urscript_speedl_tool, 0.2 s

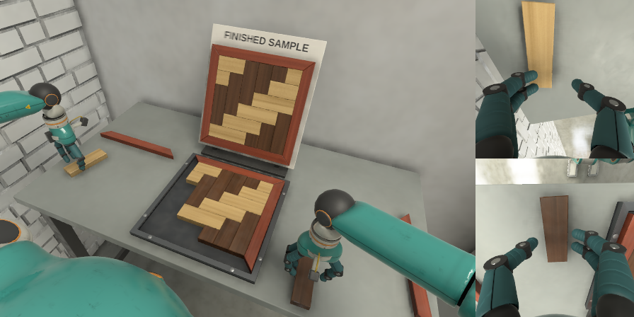R 187 629 315, 0 100 1, -94 0 33, 52, tips 0 -35 145, 12 34 147, -12 34 147. L -507 627 672, 0 100 -2, 79 -1 -61, 53, tips 0 36 145, 12 -34 147, -12 -34 147. Base. Camera 680, 2 66 75, 100 -3 0

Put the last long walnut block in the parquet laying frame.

speedl(in_tool([0.000, 0.010, 0.074, 0.00, 0.00, 0.00]), a=5) # right
rq_move(148) # right
set_thumb([0.000, 0.000, 0.000]) # right
set_index([0.000, 0.000, 0.000]) # right
set_middle([0.000, 0.000, 0.000]) # right
speedl(in_tool([0.000, 0.000, 0.000, 0.00, 0.00, 0.00]), a=5) # left
rq_move(147) # left
set_thumb([0.000, 0.000, 0.000]) # left
set_index([0.000, 0.000, 0.000]) # left
set_middle([0.000, 0.000, 0.000]) # left
set_base([0.000, 0.000, 0.00])
